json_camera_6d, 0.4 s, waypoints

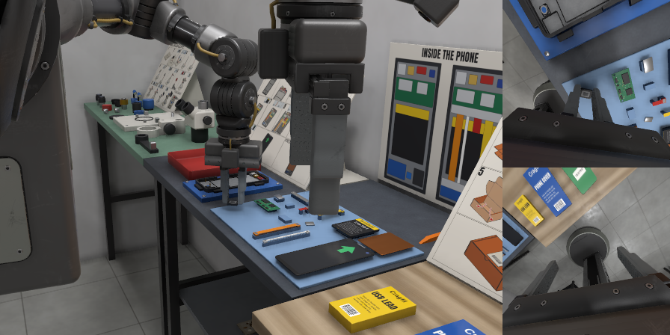R 49 3 409, -1 95 30, 4 30 -95, 110. L -37 62 1038, -2 95 30, 99 6 -14, 22. Base. Camera 1188, 1 -95 -30
{"right": {"position": [0.049, 0.003, 0.409], "rotation": [0.999, 0.001, 0.041, 0.039, 0.300, -0.953], "gripper": 0.110}, "left": {"position": [-0.037, 0.062, 1.038], "rotation": [0.157, -0.296, 0.942, 0.987, 0.064, -0.145], "gripper": 0.022}, "base": [0.000, 0.000, 0.000]}

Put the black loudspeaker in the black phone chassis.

{"right": {"position": [0.049, 0.003, 0.409], "rotation": [0.999, 0.001, 0.041, 0.039, 0.300, -0.953], "gripper": 0.110}, "left": {"position": [-0.058, 0.033, 1.071], "rotation": [-0.086, -0.273, 0.958, 0.992, 0.061, 0.107], "gripper": 0.020}, "base": [0.000, 0.000, 0.000]}
